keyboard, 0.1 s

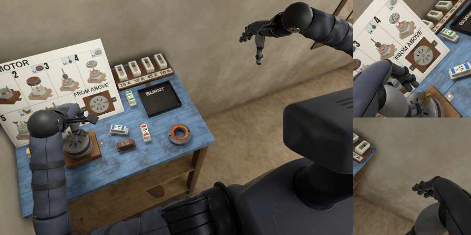R 279 572 649, 0 100 0, -32 0 95, 96, tips 15 -12 123, 21 106 124, 4 106 125, -13 107 122, -28 104 102. L -294 691 395, 0 100 1, 16 1 -99, 26, tips 15 -26 125, 24 -67 126, 6 -67 125, -10 -40 66, -21 -39 60. Base. Camera 844, 3 84 54, 100 -3 0

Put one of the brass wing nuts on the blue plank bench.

L> f12 q1
